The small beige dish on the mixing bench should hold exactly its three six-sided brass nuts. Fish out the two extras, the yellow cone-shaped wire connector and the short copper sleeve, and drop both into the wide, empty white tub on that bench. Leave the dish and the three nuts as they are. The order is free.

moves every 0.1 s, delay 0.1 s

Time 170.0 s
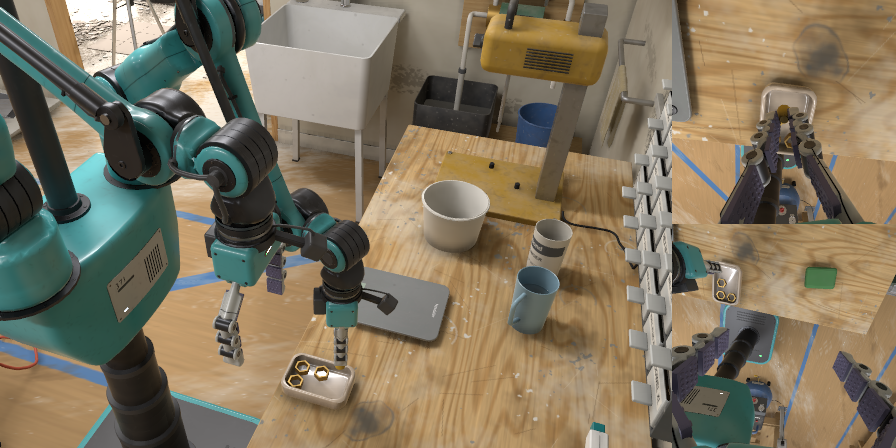C539 R475648378500600500468500405116e386544417 L503717423500600500502500400012e457579462

hold
L507491513
L514483526
L524476541
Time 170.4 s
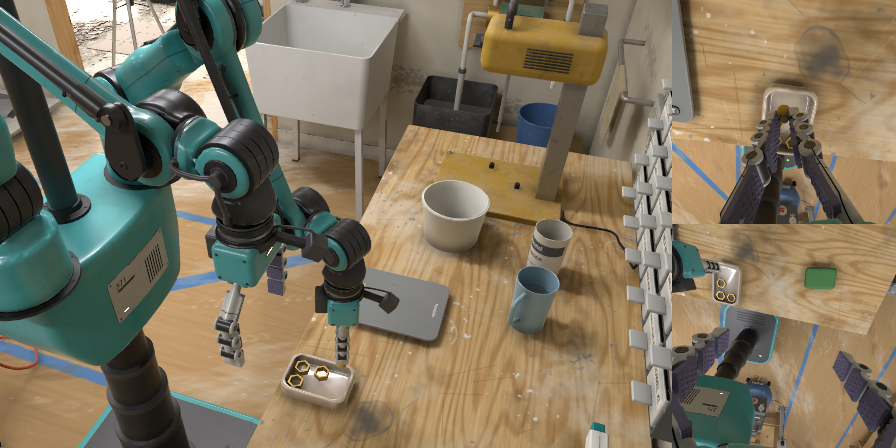C539 R475648378500600500468500405116e386544418 L505715426500600500502500400012e457577464

L529474549
L532474553
L533476555
L533478555
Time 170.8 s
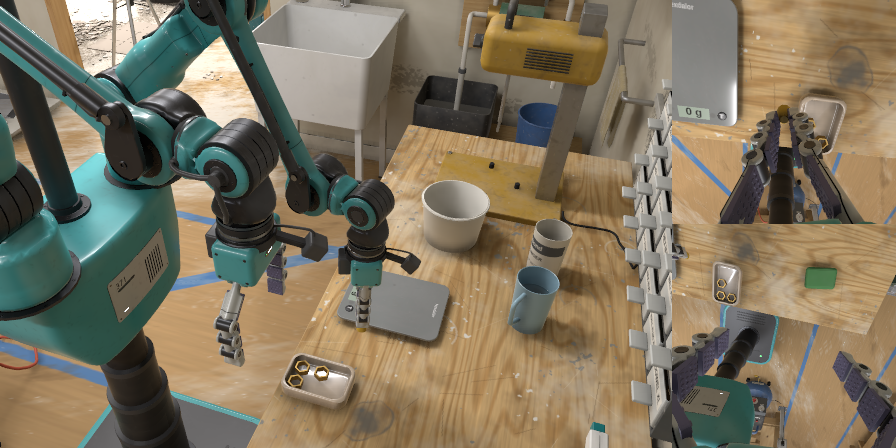C539 R475648378500600500468500405116e386544417 L516707443499600499502499400012e459571476

L533481556
L533483557
L534485557
L535488558
